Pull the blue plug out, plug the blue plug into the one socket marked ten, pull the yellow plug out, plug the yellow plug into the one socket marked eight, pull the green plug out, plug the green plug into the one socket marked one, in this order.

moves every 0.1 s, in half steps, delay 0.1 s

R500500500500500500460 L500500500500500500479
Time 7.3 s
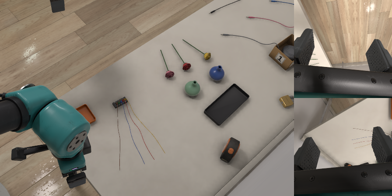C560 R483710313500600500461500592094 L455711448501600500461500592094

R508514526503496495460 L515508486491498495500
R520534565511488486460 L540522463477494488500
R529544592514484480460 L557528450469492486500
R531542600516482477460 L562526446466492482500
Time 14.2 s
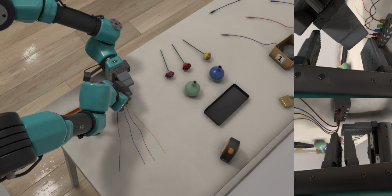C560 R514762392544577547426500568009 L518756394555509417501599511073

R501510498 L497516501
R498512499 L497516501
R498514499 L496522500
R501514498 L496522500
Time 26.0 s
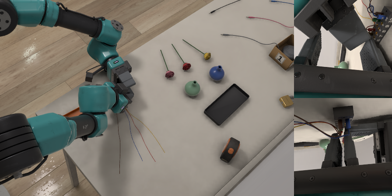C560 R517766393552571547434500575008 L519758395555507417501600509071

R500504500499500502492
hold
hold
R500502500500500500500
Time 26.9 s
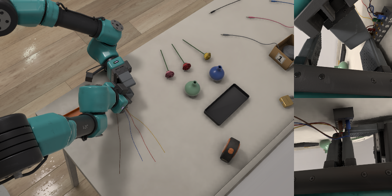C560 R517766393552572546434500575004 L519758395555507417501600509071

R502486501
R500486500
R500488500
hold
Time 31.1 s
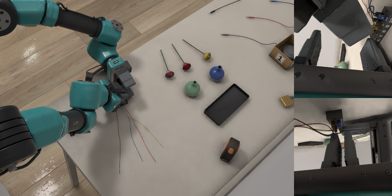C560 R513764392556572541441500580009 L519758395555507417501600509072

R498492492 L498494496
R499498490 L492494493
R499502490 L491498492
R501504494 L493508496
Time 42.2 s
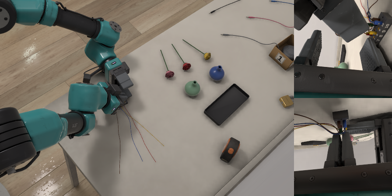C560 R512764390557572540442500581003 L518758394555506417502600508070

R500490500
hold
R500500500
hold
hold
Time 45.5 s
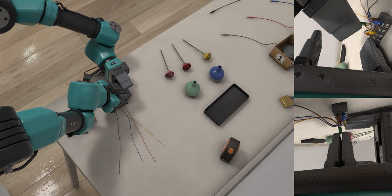C560 R512762390557572540442501581003 L518758394555506417502600508070

hold
hold
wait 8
R499498502500498500500 L498514499505500503500
R497496505500496500500 L501502498
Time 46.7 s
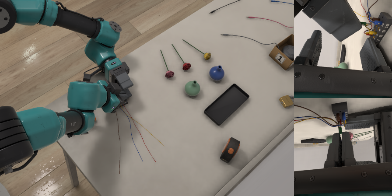C560 R512762390557572540442501581003 L518758394555506417502600508070

R495496509500496500500 L503498499
R496498511500496500500 L503494502
R497500512500496500500 L509494505
R500500512500496500500 L512498507
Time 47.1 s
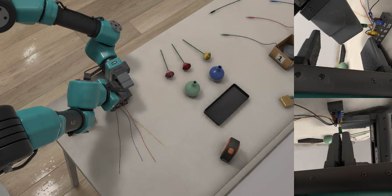C560 R511761391556572542439501580003 L518757394555508417500600510073

R503500511499494502500 L509506505
R507500509 L502510504
R509502508502496501500 L499510502
R512504507501496498500 L497512501
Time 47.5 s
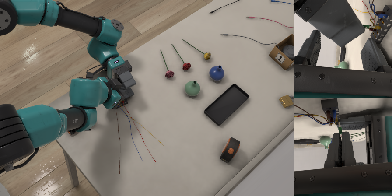C560 R512761394554572544436500577003 L520758395555508417500599510072

R515508502500496500500
R516508500500494500500
R516506496
R515506495500496500500
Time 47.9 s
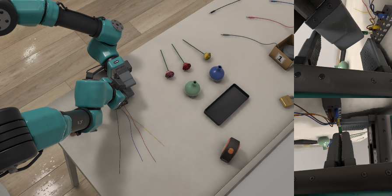C560 R515763394552572546434500575003 L520758396555507417501600509072

R510504494
R505502496
hold
hold
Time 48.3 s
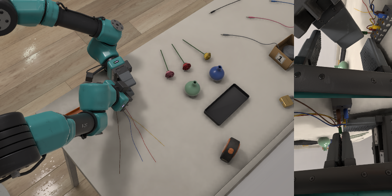C560 R517764393551572547432500574003 L520758396555507417501600509072

hold
R500504500
R502506501
R500510500
R498514499
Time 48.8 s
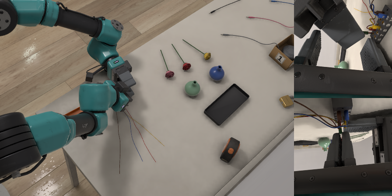C560 R517764393551572547433500574003 L520758396555507417501600509072

R498518499
R496520500
R497520498
hold
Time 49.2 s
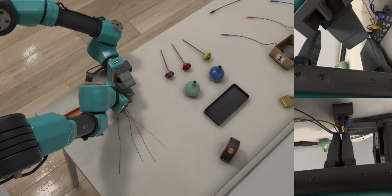C560 R517766393552571547433500574003 L520758396555507417501600509072

R497514501
R497512501
R500508500
R500504500
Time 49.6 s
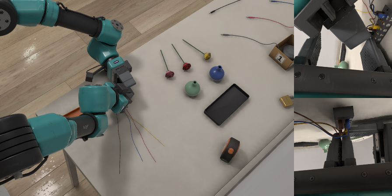C560 R517766393552571547433500574003 L520758396555507417501600509072

R500502500
hold
hold
R500502500500500500510
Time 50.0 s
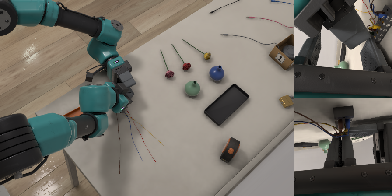C560 R517766393552572547433500574003 L520758396555507417501600509072

hold
hold
hold
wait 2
R500492500
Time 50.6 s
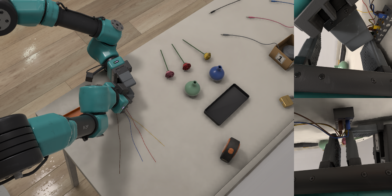C560 R517767393552572547433500574013 L520758396555507417501600509072

R500484500
R498476496 L498508499
R494474490 L500502500
R488468481 L499492502
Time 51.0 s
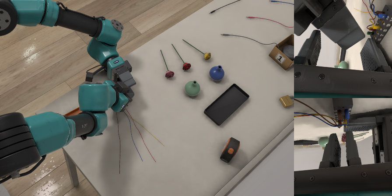C560 R517763392552572547433500574013 L520758396555507417501600509072

R480466472 L494480506503498502500
R476458458 L481464517506498513500
R477454449 L467452525511498525500
R479450446 L454446526515498530500
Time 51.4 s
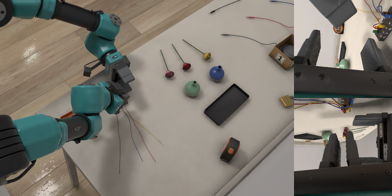C560 R512753384552572547433500574013 L516751399555517418491599514073

R482452448 L448448525518496532500
R487460455 L451456520517496534500
R491470464 L461464512517496531500
R497486482 L479482504509496519500
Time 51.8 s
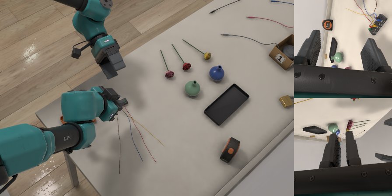C560 R508744374552572547433500574013 L505741403551539424468591525073

L493494500505498508500
R500502500
L500500500
R500500500
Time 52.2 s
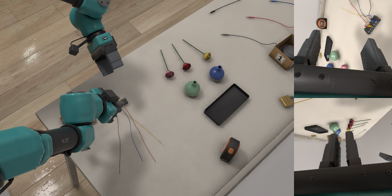C560 R508744373551572547433500574013 L505740403551542425464590526073

L500500500
hold
hold
hold
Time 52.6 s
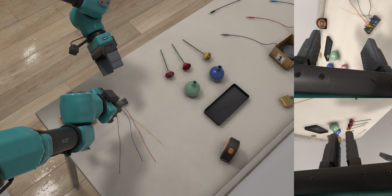C560 R508744373552572547433500574013 L504740403551542425464590526073

hold
hold
hold
hold
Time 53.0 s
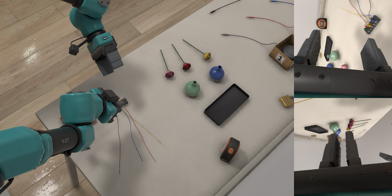C560 R508744373552572547433500574013 L504740403551542425464590526073

done
